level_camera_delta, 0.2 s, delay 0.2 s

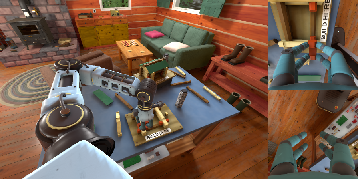R 376 382 3, 1 100 0, -86 1 50, 32, tips 19 -24 131, 19 24 131, -19 24 131, -19 -24 131. L 43 479 280, 0 100 0, 34 0 -94, 16, tips 19 14 131, 19 -18 131, -19 -17 131, -19 15 130. Base. Head 50 42. Camera 572, 0 67 74, 100 0 0

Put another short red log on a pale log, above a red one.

R500500500500500500499t500500500i500500500m500500500r500499500 L500502501500500500485t500488495i500519492m500516494r500485494 B500500500
